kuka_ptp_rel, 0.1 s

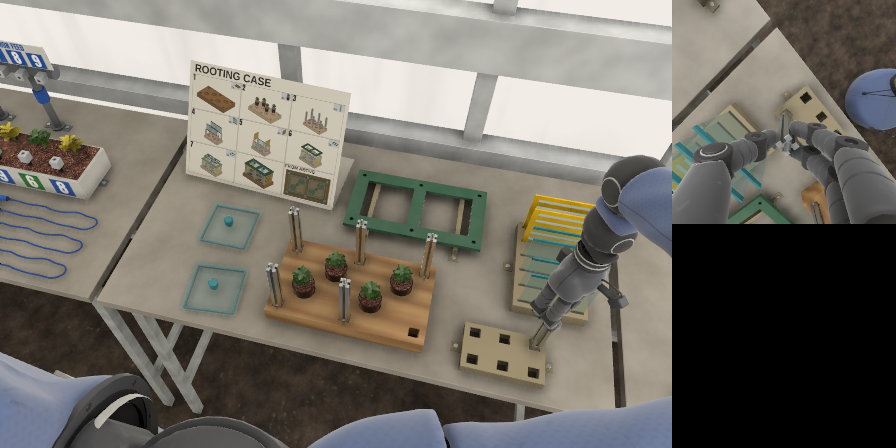R joints 102 71 -125 102 -66 -1 -17, 642 -600 167, 0 0 -100, -73 68 0, 12, tips 0 -19 176, 15 16 178, -15 14 178. Torso joints 912. Base. Camera 31 -343 1111, 59 17 -79, 27 -96 -1

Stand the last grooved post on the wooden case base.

PTP_REL {A1 1.18, A2 0.34, A3 0.92, A4 0.75, A5 -1.97, A6 0.44, A7 0.46}
GRIP(0.0)
SET_index({index_x 0.0, index_y -1.4, index_z -0.3})
